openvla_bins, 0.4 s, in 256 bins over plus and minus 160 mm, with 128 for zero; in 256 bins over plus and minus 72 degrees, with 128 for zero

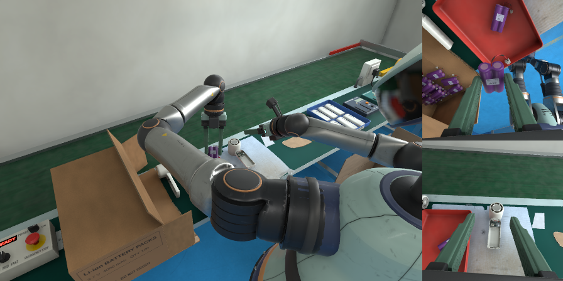R 159 -41 949, -38 2 93, 88 -31 36, 56. L 7 38 899, -1 93 36, 100 1 2, 35. Camera 823, -2 -77 -64

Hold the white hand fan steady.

128 128 128 128 128 128 179 162 103 131 127 101 101 0
